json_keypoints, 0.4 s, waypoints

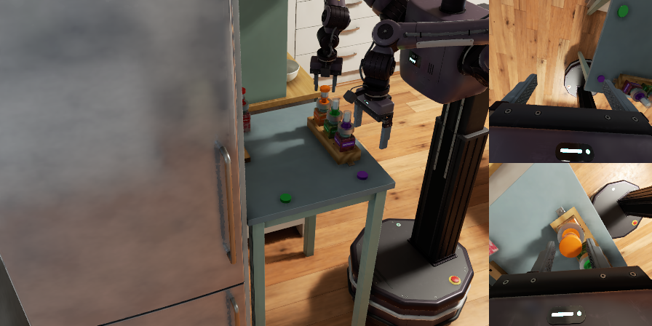R 326 -266 1055, -7 -10 -99, -81 59 0, 52. L 488 216 1195, 0 0 -100, 0 -100 0, 110. Base. Camera 1314 1222 2058, -32 -73 -60, -91 42 -3
{"right": {"points": [334.9, -253.9, 1174.1, 355.1, -286.8, 1055.0, 297.3, -244.4, 1055.0]}, "left": {"points": [488.4, 215.9, 1314.6, 488.2, 150.9, 1194.6, 488.1, 280.9, 1194.7]}, "base": [0.0, 0.0, 0.000]}

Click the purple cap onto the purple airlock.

{"right": {"points": [335.9, -247.5, 1194.7, 355.2, -281.3, 1075.7, 297.6, -238.8, 1075.8]}, "left": {"points": [488.2, 215.6, 1314.8, 488.1, 150.6, 1194.8, 487.9, 280.6, 1194.8]}, "base": [0.1, -0.6, 0.000]}
